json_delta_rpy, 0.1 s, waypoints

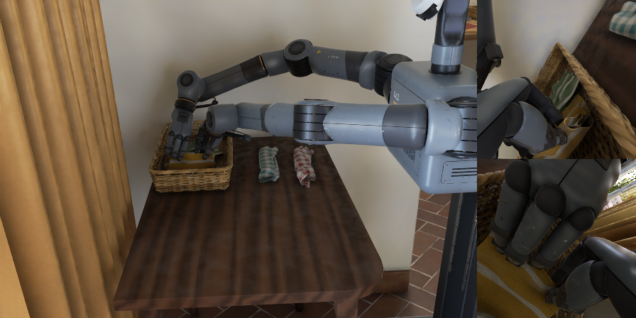R 707 -310 76, 33 -7 -94, 1 100 -7, 0, tips 17 37 124, 24 53 126, 6 52 126, -13 47 121. L 621 -309 77, 38 -20 -90, 1 98 -21, 0, tips 16 -38 124, 24 -55 125, 6 -52 126, -13 -48 121. Base. Camera 538 1063 648, -1 -92 -40, -100 3 -4

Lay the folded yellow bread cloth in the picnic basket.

{"right": {"position": {"x": -0.1, "y": -5.0, "z": 10.0}, "rotation": {"roll": 0.4, "pitch": 0.4, "yaw": 0.0}, "thumb": {"thumb_x": 4.6, "thumb_y": 34.0, "thumb_z": -15.7}, "index": {"index_x": -2.2, "index_y": -20.9, "index_z": -9.7}, "middle": {"middle_x": 0.0, "middle_y": -13.0, "middle_z": -7.0}, "ring": {"ring_x": -0.5, "ring_y": 0.7, "ring_z": 0.0}}, "left": {"position": {"x": -0.3, "y": -10.0, "z": 10.0}, "rotation": {"roll": 0.5, "pitch": 0.1, "yaw": 0.0}, "thumb": {"thumb_x": 5.2, "thumb_y": -34.1, "thumb_z": -16.0}, "index": {"index_x": -1.9, "index_y": 18.9, "index_z": -8.9}, "middle": {"middle_x": 0.0, "middle_y": 12.7, "middle_z": -6.6}, "ring": {"ring_x": -0.4, "ring_y": 0.1, "ring_z": 0.0}}, "base": {"forward": 0.2, "left": 0.0, "turn_left": 0.0}}
